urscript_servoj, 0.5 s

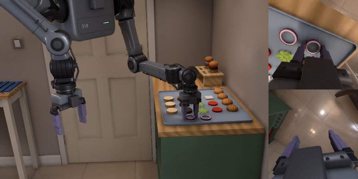R joints -46 123 10 122 -44 0 138, 352 -402 1045, 0 0 -100, 0 -100 0, 94. L joints 11 0 -13 84 28 -94 -54, 485 194 884, 0 0 -100, -63 -77 0, 48. Torso joints 584. Base. Camera 1095 -907 1460, -62 71 -33, 76 64 -6
servoj([-0.8035, 2.1479, 0.1699, 2.1219, -0.7684, 0.0029, 2.4130]) # right
rq_move(0) # right
servoj([0.1838, -0.0042, -0.2300, 1.4578, 0.4850, -1.6446, -0.9434]) # left
rq_move(124) # left
set_torso([0.584])
set_base([0.000, 0.000, 0.0000])

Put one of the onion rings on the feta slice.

servoj([0.1866, 0.0165, -0.2498, 1.5057, 0.4893, -1.6931, -0.9291]) # left
rq_move(134) # left
set_base([0.000, 0.000, 0.0002])
